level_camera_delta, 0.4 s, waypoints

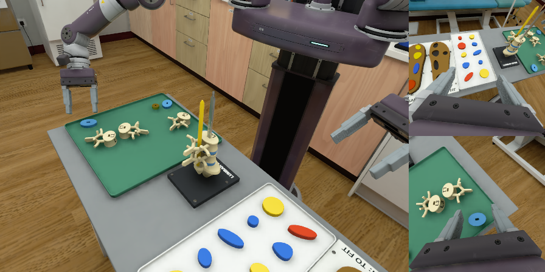R -350 464 670, 12 79 -61, -98 0 -20, 64. L 312 315 361, -72 66 -24, -27 5 96, 94. Base. Camera 532, 4 63 77, 100 -6 0

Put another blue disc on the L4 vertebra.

R500500500500500500493 L500500500500500500500 B500500500
